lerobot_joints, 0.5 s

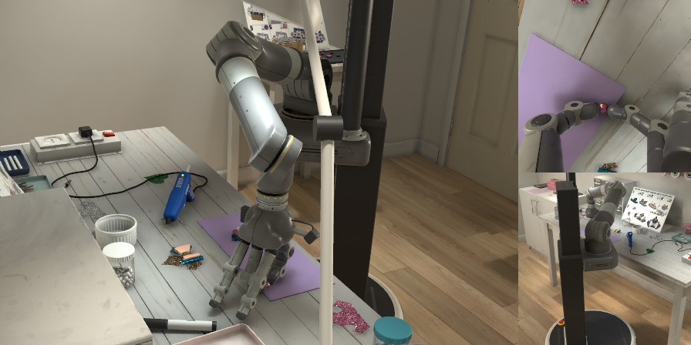R joints -57 66 57 70 -80 83 30, 118 689 757, 2 3 -100, 50 87 3, 12, tips 0 -21 158, 30 122 159, 0 15 160, -30 123 159. Torso joints 613. Base. Camera 74 1805 1478, 5 -92 -39, -100 -8 4
{"j1.pos": -56.6, "j2.pos": 65.6, "j3.pos": 57.1, "j4.pos": 69.9, "j5.pos": -79.7, "j6.pos": 83.3, "j7.pos": 29.5, "grip.pos": 8, "thumb_x.pos": 0.0, "thumb_y.pos": -20.8, "thumb_z.pos": 157.9, "index_x.pos": 30.3, "index_y.pos": 122.1, "index_z.pos": 159.3, "middle_x.pos": 0.0, "middle_y.pos": 14.8, "middle_z.pos": 160.0, "ring_x.pos": -30.3, "ring_y.pos": 122.8, "ring_z.pos": 158.8, "t1.pos": 612.6, "forward.pos": 0.0, "left.pos": 0.0, "turn_left.pos": 0.0}

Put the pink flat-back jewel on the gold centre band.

{"j1.pos": -56.5, "j2.pos": 65.7, "j3.pos": 57.1, "j4.pos": 69.9, "j5.pos": -79.8, "j6.pos": 83.1, "j7.pos": 29.7, "grip.pos": 0, "thumb_x.pos": 0.0, "thumb_y.pos": -18.4, "thumb_z.pos": 157.1, "index_x.pos": 30.3, "index_y.pos": 117.8, "index_z.pos": 162.6, "middle_x.pos": 0.0, "middle_y.pos": 10.0, "middle_z.pos": 158.1, "ring_x.pos": -30.3, "ring_y.pos": 118.0, "ring_z.pos": 162.5, "t1.pos": 612.4, "forward.pos": 0.0, "left.pos": 0.0, "turn_left.pos": 0.0}
